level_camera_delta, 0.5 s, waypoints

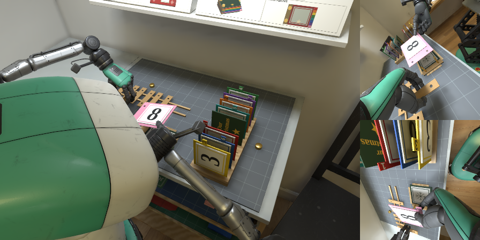R -94 533 503, -30 15 94, 18 98 -9, 0, tips 16 40 124, 17 55 125, 6 45 63, -10 43 56, -22 42 51. L -246 580 693, 0 100 0, -88 0 48, 20, tips 15 -30 124, 24 -64 125, 6 -64 125, -10 -43 56, -22 -42 51. Base. Camera 667, -4 71 70, 100 6 0

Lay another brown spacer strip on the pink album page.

R495529495498505507500t501511496i502489496m500499500r500500500l500500500 L500500500500500500485t501488497i499505499m500505498r500500500l501501501 B500500500
